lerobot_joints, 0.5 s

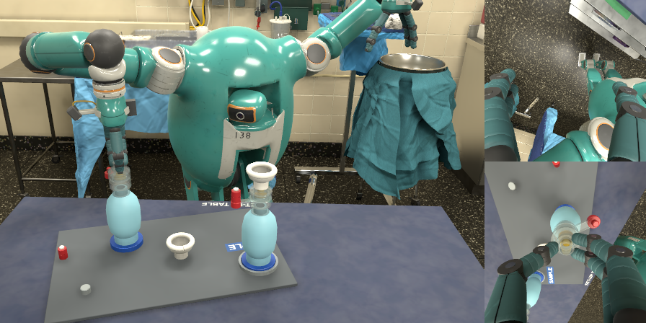R joints 77 103 -49 103 -71 99 33, 390 -441 209, 0 1 -100, -99 14 0, 15, tips 0 -17 144, 12 17 146, -12 15 146. L joints 41 123 12 111 -42 111 -51, 256 357 360, 0 -1 -100, 0 -100 1, 126, tips 0 75 145, 12 -74 147, -12 -74 147. Torso joints 466. Base. Camera 1297 -594 647, -81 39 -44, 43 91 1
{"right_j1.pos": 77.2, "right_j2.pos": 102.9, "right_j3.pos": -48.9, "right_j4.pos": 103.3, "right_j5.pos": -71.2, "right_j6.pos": 99.5, "right_j7.pos": 33.0, "right_grip.pos": 12, "right_thumb_x.pos": 0.0, "right_thumb_y.pos": -16.7, "right_thumb_z.pos": 144.3, "right_index_x.pos": 11.5, "right_index_y.pos": 16.5, "right_index_z.pos": 145.6, "right_middle_x.pos": -11.5, "right_middle_y.pos": 14.8, "right_middle_z.pos": 145.5, "left_j1.pos": 40.8, "left_j2.pos": 122.7, "left_j3.pos": 12.3, "left_j4.pos": 111.3, "left_j5.pos": -42.3, "left_j6.pos": 111.4, "left_j7.pos": -51.2, "left_grip.pos": 100, "left_thumb_x.pos": 0.0, "left_thumb_y.pos": 75.1, "left_thumb_z.pos": 145.4, "left_index_x.pos": 11.5, "left_index_y.pos": -74.1, "left_index_z.pos": 146.5, "left_middle_x.pos": -11.5, "left_middle_y.pos": -74.1, "left_middle_z.pos": 146.5, "t1.pos": 466.4, "forward.pos": 0.0, "left.pos": 0.0, "turn_left.pos": 0.0}

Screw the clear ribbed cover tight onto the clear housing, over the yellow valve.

{"right_j1.pos": 76.4, "right_j2.pos": 103.3, "right_j3.pos": -49.1, "right_j4.pos": 103.3, "right_j5.pos": -71.2, "right_j6.pos": 98.5, "right_j7.pos": 83.5, "right_grip.pos": 9, "right_thumb_x.pos": 0.0, "right_thumb_y.pos": -13.5, "right_thumb_z.pos": 143.1, "right_index_x.pos": 11.5, "right_index_y.pos": 14.6, "right_index_z.pos": 145.5, "right_middle_x.pos": -11.5, "right_middle_y.pos": 14.2, "right_middle_z.pos": 145.1, "left_j1.pos": 40.6, "left_j2.pos": 123.0, "left_j3.pos": 12.4, "left_j4.pos": 111.2, "left_j5.pos": -42.1, "left_j6.pos": 111.3, "left_j7.pos": -51.3, "left_grip.pos": 100, "left_thumb_x.pos": 0.0, "left_thumb_y.pos": 75.1, "left_thumb_z.pos": 145.4, "left_index_x.pos": 11.5, "left_index_y.pos": -74.1, "left_index_z.pos": 146.5, "left_middle_x.pos": -11.5, "left_middle_y.pos": -74.1, "left_middle_z.pos": 146.5, "t1.pos": 466.1, "forward.pos": 0.0, "left.pos": -0.2, "turn_left.pos": 0.0}
